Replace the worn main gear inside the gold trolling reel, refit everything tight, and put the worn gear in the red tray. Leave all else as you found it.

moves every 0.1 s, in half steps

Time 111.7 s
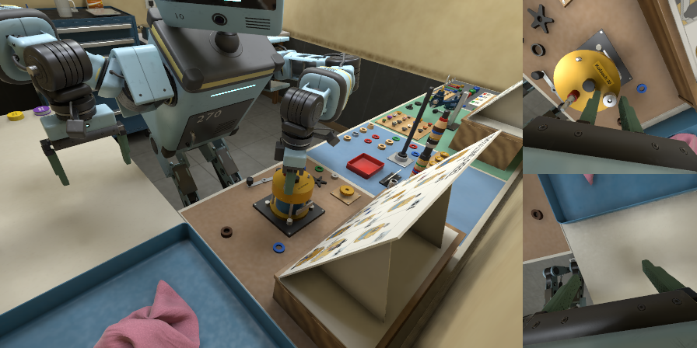C537 R421595367500600500425500434110e356533410 L526616388500600500478500402033e562563455

L500500500500608500500
L500500500500610500500
L500502500500610500500e502502502
L500500500498608500500
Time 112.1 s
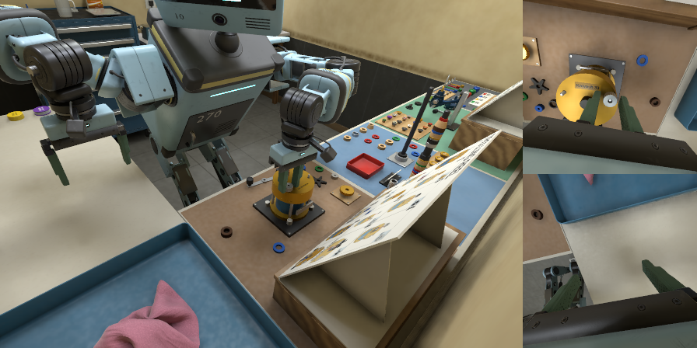C537 R421595367500600500425500434110e356534410 L525616388500600500413500450033e562565455

L500498500500610500500
L500500500500602500480
L500502500500564500500
L500500500500524500500
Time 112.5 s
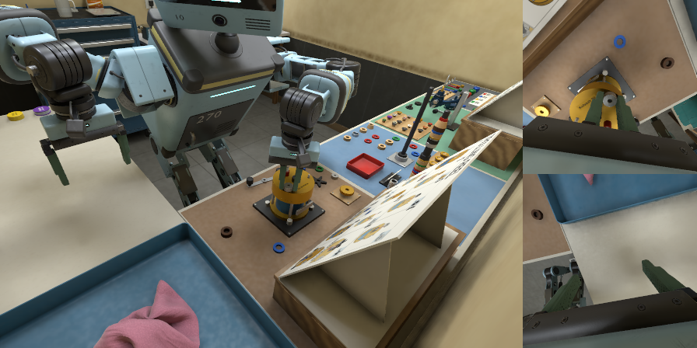C537 R421594367500600500425500434110e356534410 L525616388500600500401500517023e563566455

hold
L500500500500490500500
L500500500500450500500
L500500500500410500500
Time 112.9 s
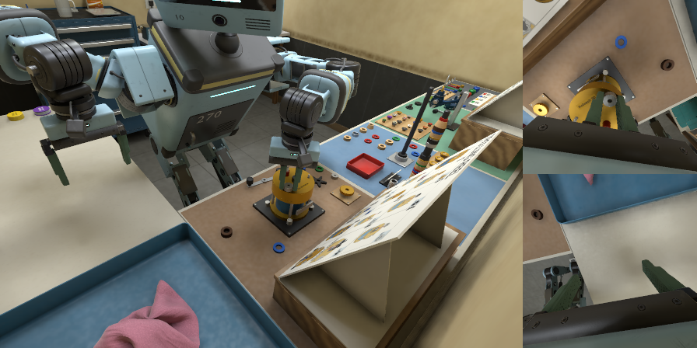C537 R421594367500600500425500434110e356534410 L525616388500600500400500503023e563566455

L500500500500392500500
L500500500502390500500
L500500500502390500500e500486500
L500500500500390500500
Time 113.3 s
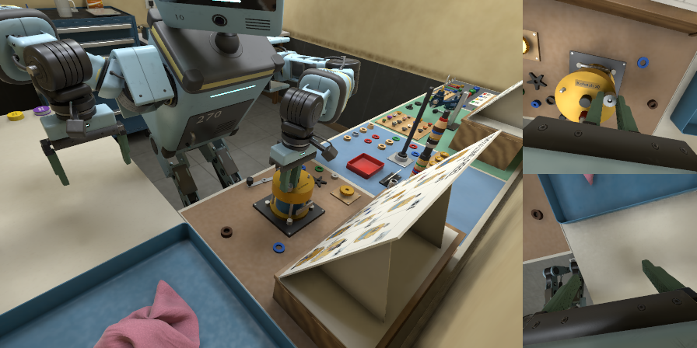C537 R421594367500600500425500434110e356534410 L525616388500600500430500428023e562564455

L500500500500392498500
L500500500500390500500
L500500500500390500500
L500500500500390500500
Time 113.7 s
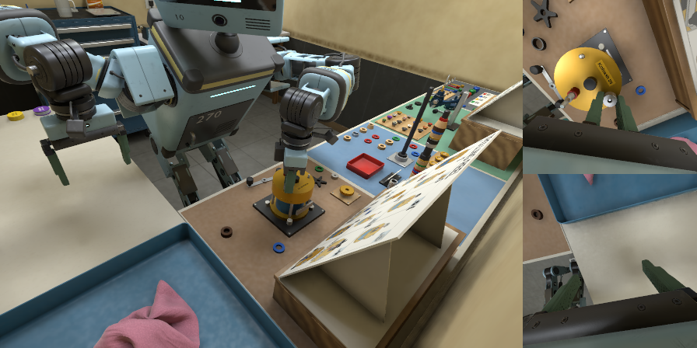C537 R421595367500600500425500434110e356534410 L525616388500600500507500400022e562562456

L500500500502392500500e496484502
L500500500502390500500
L500500500500390500500
L500500500500392500500
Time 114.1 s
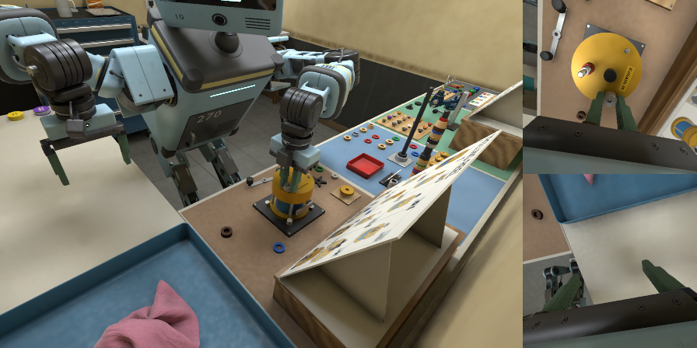C537 R421594367500600500425500434110e356534410 L525616388500600500579500438022e562559456

L500500500502392500500
L500500500502390500500
L500500500500390500500
L500500500500390500500e492480500
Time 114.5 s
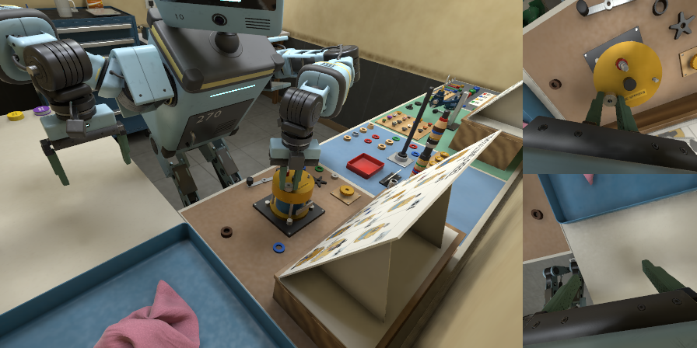C537 R421595367500600500425500434110e356534410 L525616388500600500599500516022e561557456

L500500500500390500500
L500500500502390500500
L500500500502390500500
L500500500500390500500
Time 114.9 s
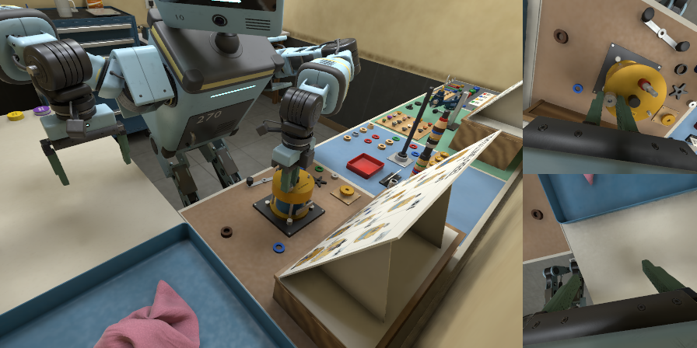C537 R421594367500600500425500434110e356534410 L525616388500600500563500578022e560553457

L500500500500390498500
L500500500502390500500
L500500500502392500500
L500500500502398500500e486476501
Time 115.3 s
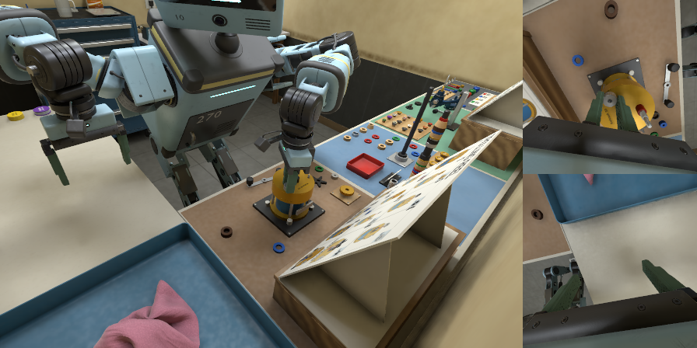C537 R421594367500600500425500434110e356534410 L525615388500600500473500596022e558549457

L500500500500436500500
hold
hold
hold
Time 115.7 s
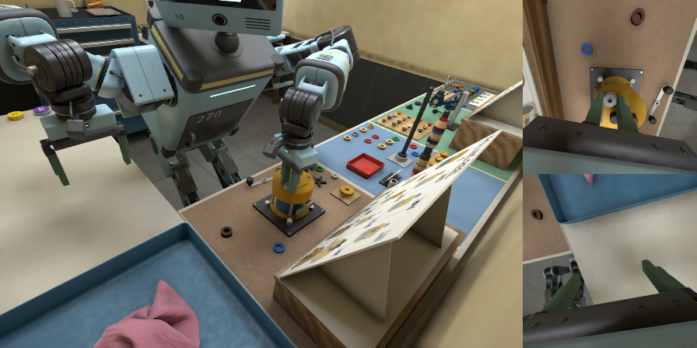C537 R421595367500600500425500434110e356534410 L525615388499600500448500585022e557547457

L500500500500502498510
L500500500500510498500
L500500500500548500500
L502500500500588502500
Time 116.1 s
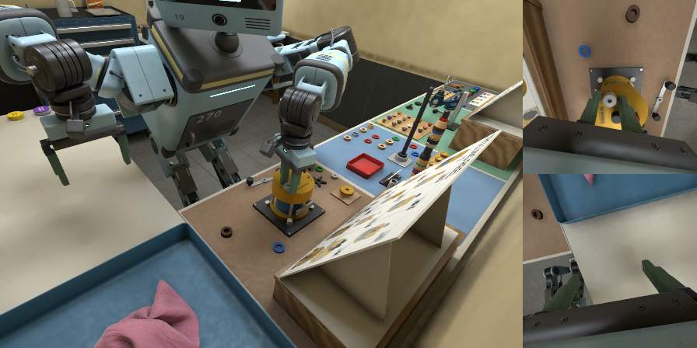C537 R421595367500600500425500434110e356534410 L525615388500600500462500593032e557548457

L502500500500606500500
L500500500500610500500
L498500500500610500500
L500500500500610500500
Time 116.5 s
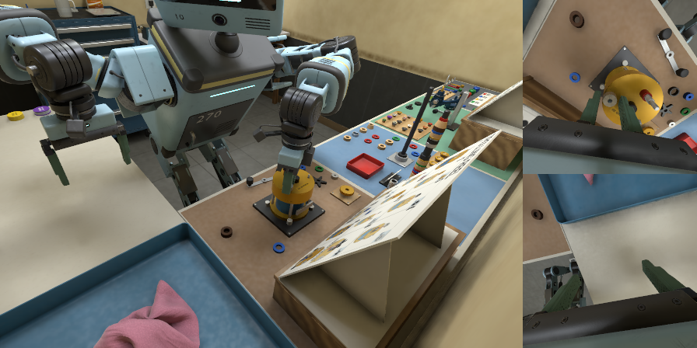C537 R421594367500600500425500434110e356534410 L525615388500600500542500591032e559552456

L502500500500608500500
L502500500500608500500
L500500500498610500500e504510498
L498500500498610502500
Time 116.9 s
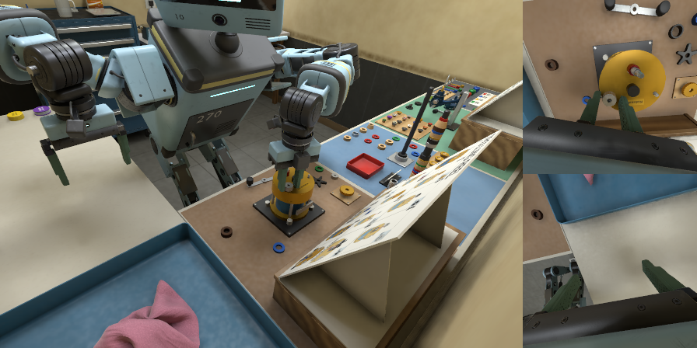C537 R421595367500600500425500434110e356534410 L526615388500600500596500529032e561556456

L498500500500608500500
L500500500500608500500
L500500500500610500500
L500500500500610500500
